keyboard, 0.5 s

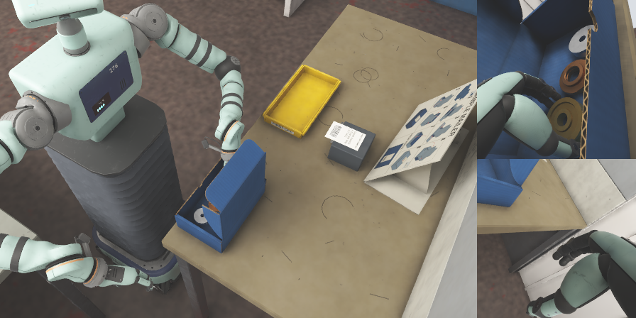R -253 1021 325, 7 100 -1, 100 -7 -5, 62, tips 13 2 105, 18 76 106, 4 77 105. L -23 1147 667, 0 100 0, -12 0 99, 60, tips 12 -2 104, 18 -75 105, 3 -75 105. Base. Camera 2063, 0 83 56, 100 0 0

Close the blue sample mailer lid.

L> a7 r66 w8 z3 thumb 1 1 0 index -1 -2 0 middle 0 -3 0
